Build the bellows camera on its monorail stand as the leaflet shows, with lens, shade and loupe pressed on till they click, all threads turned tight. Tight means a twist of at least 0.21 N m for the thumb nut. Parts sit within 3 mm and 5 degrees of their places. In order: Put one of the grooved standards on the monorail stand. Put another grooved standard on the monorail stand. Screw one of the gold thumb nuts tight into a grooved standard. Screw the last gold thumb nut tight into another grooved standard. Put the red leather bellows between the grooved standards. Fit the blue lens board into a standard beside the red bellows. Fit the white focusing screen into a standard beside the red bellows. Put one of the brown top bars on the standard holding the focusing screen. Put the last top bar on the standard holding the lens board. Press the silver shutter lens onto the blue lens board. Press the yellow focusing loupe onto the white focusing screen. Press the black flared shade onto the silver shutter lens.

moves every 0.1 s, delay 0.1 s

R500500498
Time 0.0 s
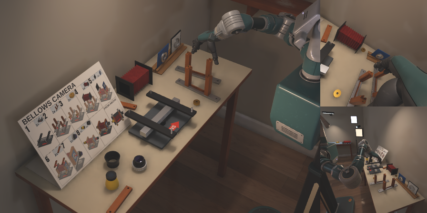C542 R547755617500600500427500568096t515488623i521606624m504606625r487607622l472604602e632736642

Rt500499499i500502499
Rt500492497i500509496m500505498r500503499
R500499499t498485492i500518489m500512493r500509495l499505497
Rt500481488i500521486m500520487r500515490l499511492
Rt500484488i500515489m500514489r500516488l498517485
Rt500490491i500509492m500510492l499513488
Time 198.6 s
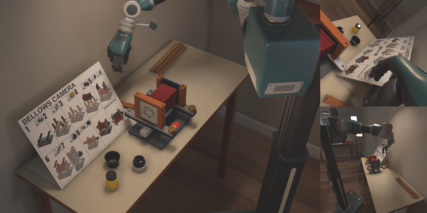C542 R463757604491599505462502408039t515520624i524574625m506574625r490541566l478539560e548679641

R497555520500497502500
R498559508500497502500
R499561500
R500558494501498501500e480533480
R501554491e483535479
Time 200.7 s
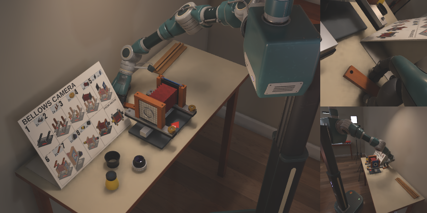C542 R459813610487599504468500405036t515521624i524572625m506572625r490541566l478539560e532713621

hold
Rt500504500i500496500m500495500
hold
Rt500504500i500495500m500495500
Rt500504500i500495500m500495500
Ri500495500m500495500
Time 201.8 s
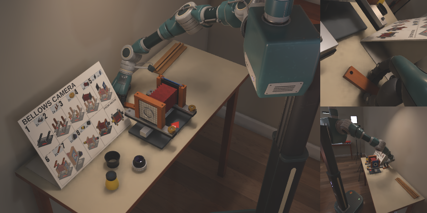C542 R459813610487599504468500405024t515525624i524564626m506565625r490541566l478539560e532713621

Rt501514497i499495498m500492498r500500497l501500497
Rt501517495i499493497m499492497
Rt501516496r500500497l501500497
Rt501516496i499493498m499491497r500500497l501500497
hold
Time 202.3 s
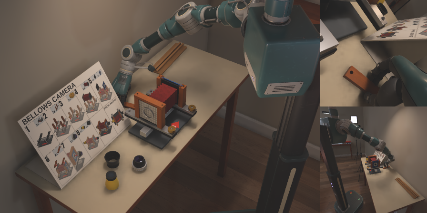C542 R459813610487599505468500405021t515527624i524563625m506563625r490540563l479539557e532713621

R501499499r500500497l500500498
hold
R501498499r500501497l500501498
R501491499
R501481499
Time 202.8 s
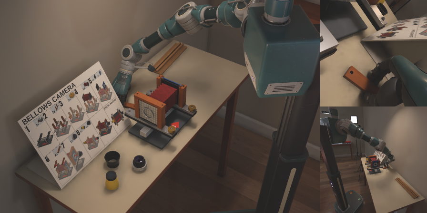C542 R459813610487599505468500405021t515527624i524563625m506562626r490541558l479540553e532713621

R501467500r500501498l500501499
R502457501
R503447503
R504442504r499501499l500501499
R503438505
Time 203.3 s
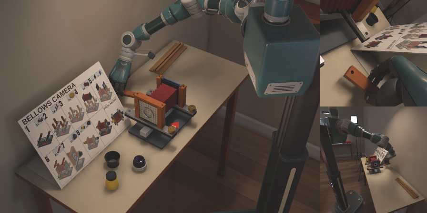C542 R459794611487599505468500405021t515527624i524563625m506562626r490542556l478541551e537701631

R504438505499499499500
R505437499
R507439491
R509447475500499500500
R512458461500498500500
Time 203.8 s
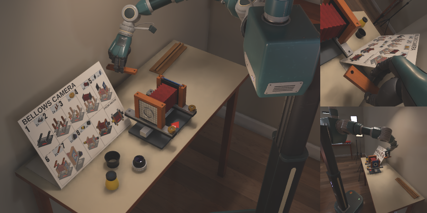C542 R462763611487599504469500405021t515527624i524563625m506562626r490542556l478542551e547686640

R513473447
R514485442499498500500e498494500
R514497441
R512502447
R510505458500499500500
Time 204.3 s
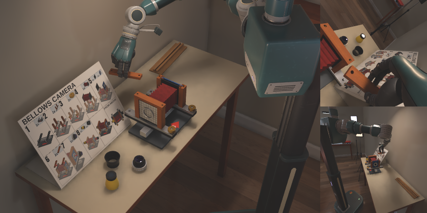C542 R467754588487599504471500404021t515527624i524563625m506562626r490542556l478542551e549681641

R507503471
R505501485
R503500494
hold
hold
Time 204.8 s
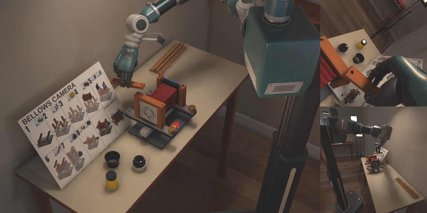C542 R470755575487599504472500404021t515527624i524563625m506562626r490542556l478542551e546683640

hold
B499501496
B496503483
Rm500490496r500501500 B491506465
B486509447
B483511435
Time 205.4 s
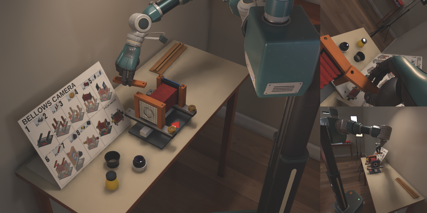C542 R473756580487599504468500405021t515527624i524563625m506562626r490543556l478542551e553683641

B482512429
B482512430
B484511438
B487509450
B492506467
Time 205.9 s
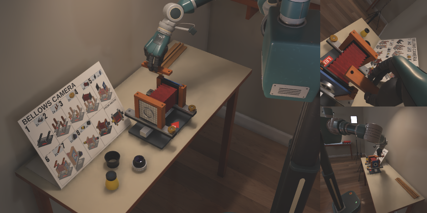C542 R500755601488599507447500415021t515526625i524563625m507562626r490543556l478542551e590683642

B496502485
hold
hold
hold
hold
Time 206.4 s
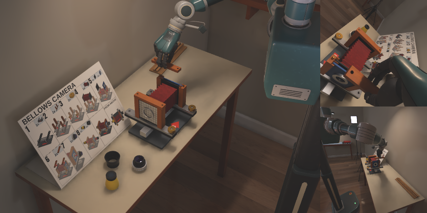C542 R506755606489599508442500418021t515526625i524563625m507562626r490543556l478542551e599683641

hold
hold
hold
hold
R502502490500499500500
